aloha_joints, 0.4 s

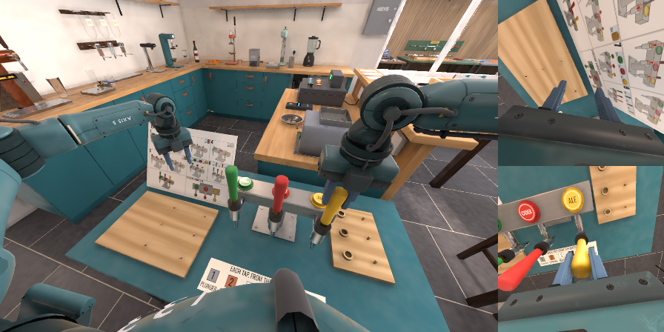R joints 116 39 -104 118 -70 84 -98, 372 -124 303, 0 0 -100, -10 -99 0, 28. L joints 90 54 -91 81 -90 89 -105, 523 349 211, -1 0 -100, 75 -67 0, 54. Torso joints 454. Base. Head 11 40. Camera 113 16 591, 75 15 -64, 19 -98 0
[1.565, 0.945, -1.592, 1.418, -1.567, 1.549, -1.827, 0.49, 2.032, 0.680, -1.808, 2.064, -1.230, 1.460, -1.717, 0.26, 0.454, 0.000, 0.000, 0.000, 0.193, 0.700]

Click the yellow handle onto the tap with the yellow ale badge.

[1.562, 0.944, -1.593, 1.417, -1.568, 1.546, -1.827, 0.49, 2.036, 0.673, -1.806, 2.057, -1.222, 1.470, -1.722, 0.38, 0.454, 0.000, 0.000, 0.000, 0.192, 0.699]
